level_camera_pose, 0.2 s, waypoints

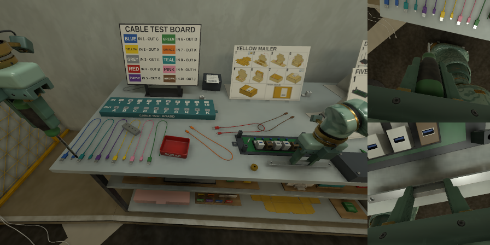R 426 440 274, 0 100 -1, 100 0 -4, 49. L -307 205 226, 0 100 0, 100 0 -7, 29. Base. Camera 476, 0 68 74, 100 0 0
R606610319500600499600500496049 L423551306500600500600500493029 B500500500

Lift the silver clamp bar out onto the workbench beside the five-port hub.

R606614319500600499600500496039 L423551306500600500600500495019
